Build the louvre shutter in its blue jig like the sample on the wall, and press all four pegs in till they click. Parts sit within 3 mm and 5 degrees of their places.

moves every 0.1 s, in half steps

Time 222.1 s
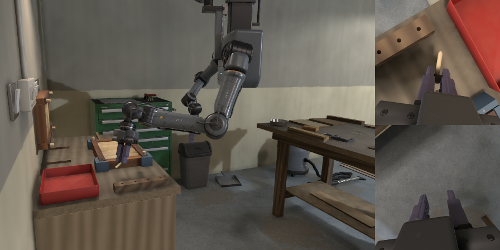C511 R508615694490599503495497600035e526517763 L435593522487592463404498529014e530557538

L480484530532486502500
L478496529534486501500
L476500527534486501500
L476500527532486502500
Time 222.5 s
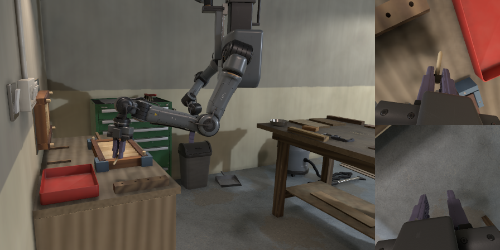C511 R508615695490599503495497600035e526517763 L430590529489599490402490516014e522558551

L476498527532486502500
L476498527533486503500
L476498527533486503500
L476498527534486501500
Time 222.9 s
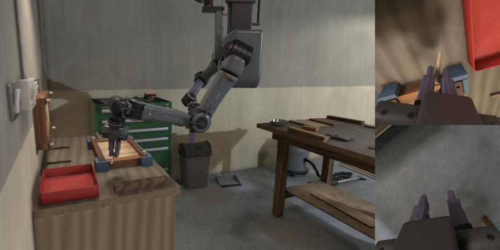C511 R508615695490599503495497600035e526517763 L425590535487598514401486502014e513554562

L476496527534486501500
L475496526532488502500
L475496526532488502500
L476496527533486503500
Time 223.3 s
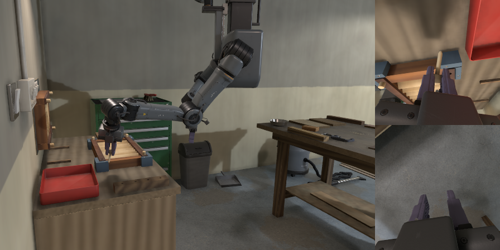C511 R508615695490599503495497600035e526517763 L419589541483591538402486488014e504548568

L476494527533486503500
L476494525534486501500
L475494523534486501500
L475492523532486502500
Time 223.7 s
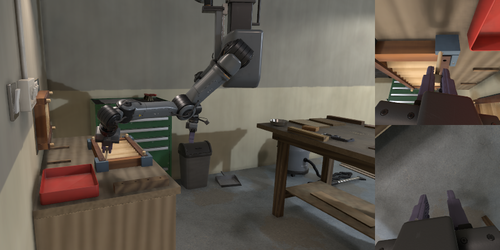C511 R508615695490599503495497600035e526517763 L414588547476577559404490474014e496541572

L475492526532486502500
L476494525532486502500
L477498520529488502500
L479504517526490502500
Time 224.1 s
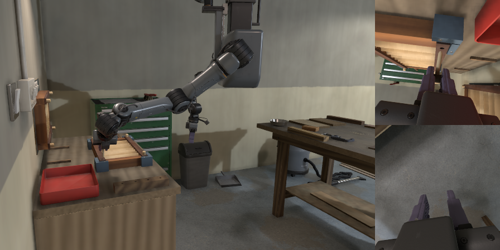C511 R508615695490599503495497600035e526517763 L408587553469561573407496463014e490534572

L486508512520492500500
L491510508512496501500
L496508505504498501500
hold
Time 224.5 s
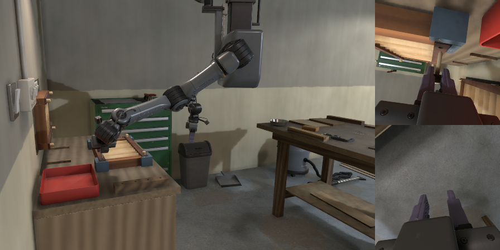C511 R508615695490599503495497600035e526517763 L406588555465553577409500459014e488532569

hold
hold
hold
L501508498501500498500
L502518497
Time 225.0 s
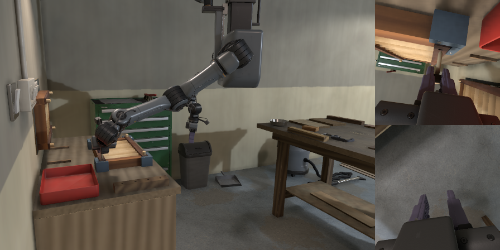C511 R508615695490599503495497600035e526517763 L406590555466553578409501459014e488532569

L502520497
L500520500
L499522502
L500518500
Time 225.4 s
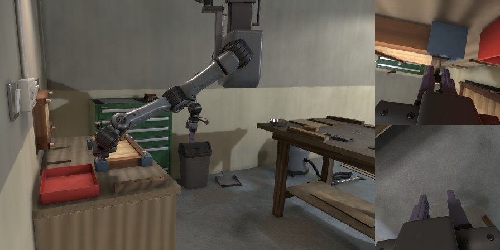C511 R508615695490599503495497600035e526517763 L406594555466553578409501459014e488532566

L501510498
hold
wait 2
L501504498498500499511
hold
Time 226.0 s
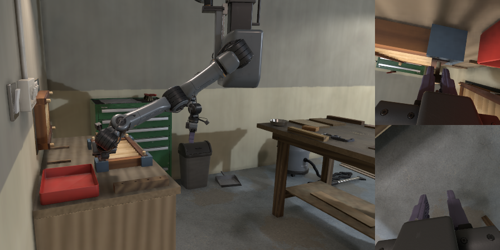C511 R508615695490599503495497600035e526517763 L406595555466553578409501459014e488532565

hold
hold
hold
hold
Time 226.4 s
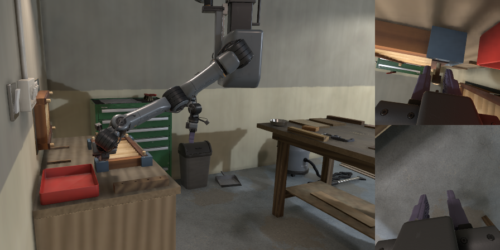C511 R508615694490599503495497600035e526517763 L406595554466553578409501459025e488532565

L499494502504500501500
L498486503509500505500
L498480503512500507500
L498478503515500507500
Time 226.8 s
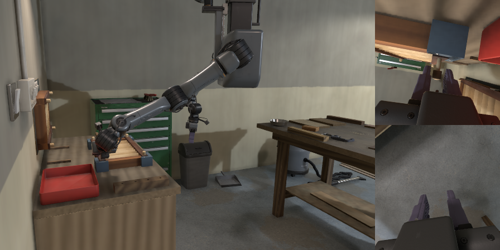C511 R508615694490599503495497600035e526517763 L406593555464547581409501459025e487531564

L496476505515500507500
L496476505517500508500
L499478504515500507500
L502482501512500504500
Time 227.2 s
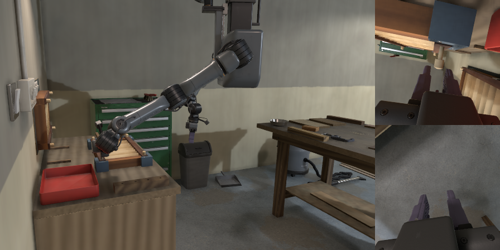C511 R508615695490599503495497600035e526517763 L405588556462535585409501459025e486529563

L499488502508500503500
hold
hold
L500500500500500500475
hold
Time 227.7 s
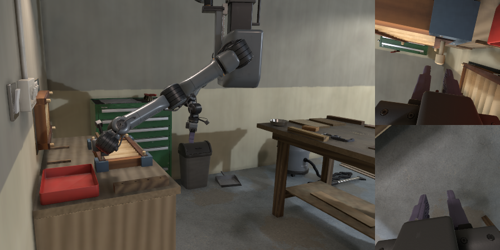C511 R508615695490599503495497600035e526517763 L405586556461532587409501459025e486529562

hold
hold
hold
hold
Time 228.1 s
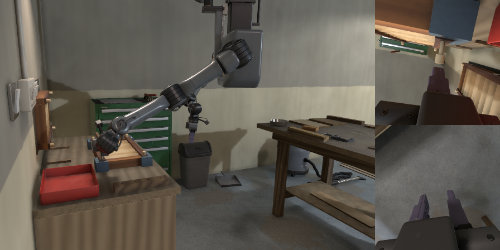C511 R508615695490599503495497600035e526517763 L405586556461532587409501459000e486529562

L502502501
L502510501
L502518501
L503522500
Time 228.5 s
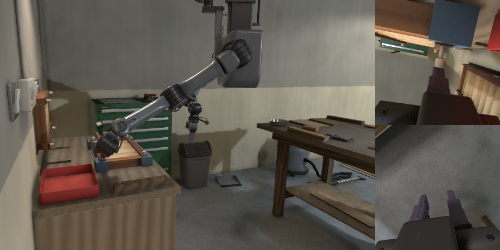C511 R508615694490599503495497600035e526517763 L405588556462532587409501459000e486529561

L503524500500500497500
L504528498
L507534500
L507532500497498498500
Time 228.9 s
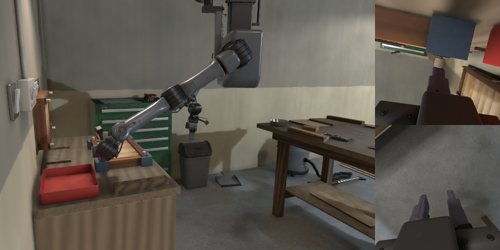C511 R507615694490599503495497600035e526517763 L405593556462531587409502459000e487529556

L506528502495498496500
L506522502
hold
hold
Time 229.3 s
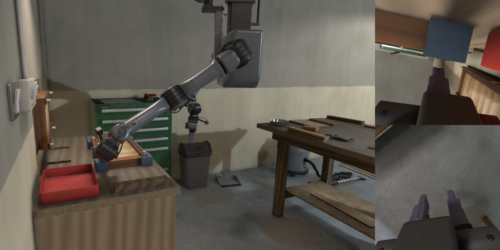C511 R507615694490599503495497600035e526517762 L405593556462531587409501459000e487530555

hold
L506506502497500498500
L503488502498500499500
L500460503500500500500
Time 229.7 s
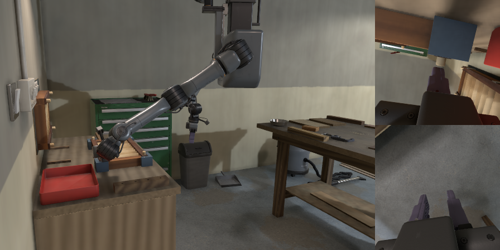C511 R508615695490599503495497600035e526518763 L406591556462531587409502459000e487530557

L494434501
L494432501
L500442500500500500540
L503458500500500500540
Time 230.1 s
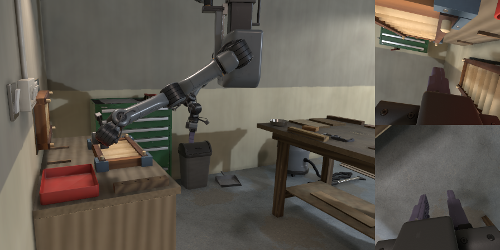C511 R508615695490599503495497600035e526517763 L405577556461532587409501459000e485528567

L500474500500502500540
L499488502500502500540
L501496498500500500540
L503500500500500500540
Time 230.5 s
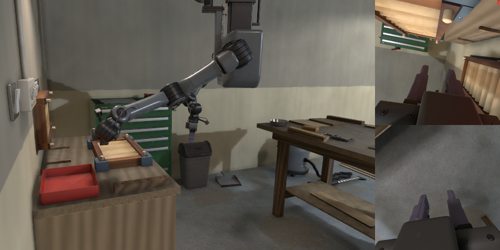C511 R508615694490599503495497600035e526517763 L405574556462532587409501459033e485527569

L500502500500500500540
L499500502500500500540
L500500500500500500532
hold
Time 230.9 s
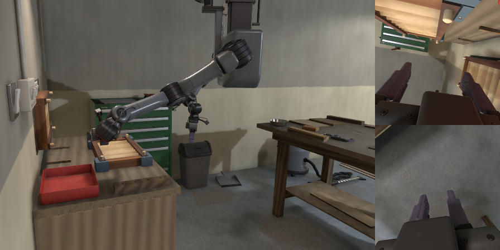C511 R508615695490599503495497600035e526517763 L405574556462532587409501459091e485527569

hold
hold
hold
hold
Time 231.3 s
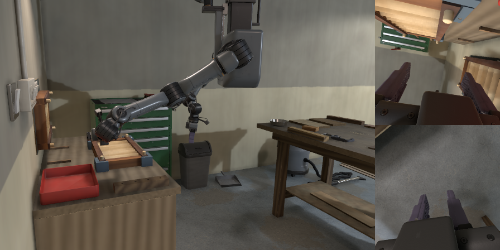C511 R508615695490599503495497600035e526517763 L405575556462532587409501459094e485527569

hold
hold
hold
hold
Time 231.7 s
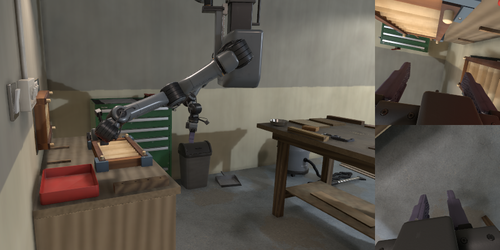C511 R508615695490599503495497600035e526517763 L405575556462532587409501459094e485527569

done
